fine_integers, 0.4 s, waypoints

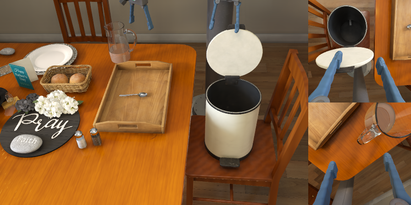R 472 -136 963, 0 0 -100, 17 -99 0, 124. L 374 343 1075, 14 5 -99, 50 -87 3, 92. Camera 1326 1117 1743, -43 -61 -66, -77 63 -9
47231,-13620,96344,-31283,-2705,-10,12400,37437,34277,107476,-30189,-8115,-2377,9205

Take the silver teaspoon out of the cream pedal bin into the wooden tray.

47240,-13612,96339,-31294,-2697,-7,12400,32439,37078,110074,-29041,-10802,-1694,9205
